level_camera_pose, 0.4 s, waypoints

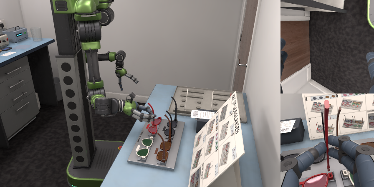R 45 629 1031, 90 21 -38, -39 -1 -92, 0, tips 0 -9 145, 12 8 146, -12 7 147. L -103 831 1827, 50 84 -20, -81 53 25, 126, tips 0 75 145, 12 -74 147, -12 -74 147. Base. Camera 1652, -1 44 90, 100 2 0
R511657508590521462461499408000t500500500i500500500m500500500 L474708707550584480419553525126t500500500i500500500m500500500 B500500500

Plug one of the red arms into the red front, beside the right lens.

R511661508589519459459497409000t500508497i500494497m500491496
